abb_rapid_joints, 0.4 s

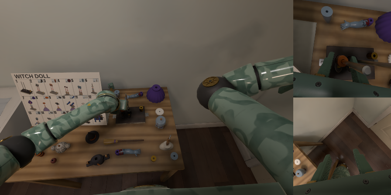R joints 69 -12 59 128 10 -162 -173, 354 -476 374, 28 -18 -94, -51 -86 1, 52. L joints 43 26 -64 88 46 -76 -109, 530 112 89, 48 -12 -87, -17 -98 4, 38. Torso joints 390. Base. Head -3 52. Camera 124 -4 680, 61 -4 -79, -6 -100 0
T_ROB_R: MoveAbsJ [69.1,-11.8,58.9,127.8,10.3,-161.8,-173.2], vmax, fine, tool0;
T_ROB_R: g_MoveTo 52.0;
T_ROB_L: MoveAbsJ [43.0,25.5,-64.3,88.1,45.6,-75.7,-109.4], vmax, fine, tool0;
T_ROB_L: g_MoveTo 38.1;
Set_torso [390.1];
Set_base [0.0,0.0,0.0];
Set_head [-3.3,52.0];

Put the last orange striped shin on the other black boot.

T_ROB_L: MoveAbsJ [38.3,32.2,-61.2,104.9,48.0,-86.9,-100.5], vmax, fine, tool0;
